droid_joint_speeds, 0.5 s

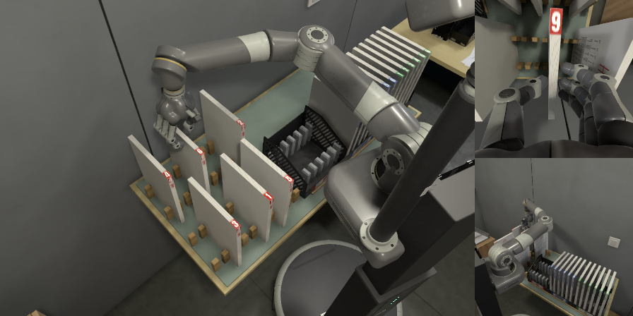R joints -4 81 92 80 -116 110 -58, 509 470 312, -2 6 -100, -30 95 6, 22, tips 0 -24 176, 30 21 178, 0 22 178, -30 21 178. Torso joints 977. Base. Camera -269 612 1261, 53 -23 -82, -42 -91 -2

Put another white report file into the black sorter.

[0.00, 0.01, 0.00, 0.01, 0.00, -0.01, 0.01, 0.93, 0.000, 0.000, 0.000, 0.000, -0.010, 0.000, 0.000, -0.012, 0.000, 0.000, -0.009, -0.001, 0.000, 0.000, 0.000, 0.000]
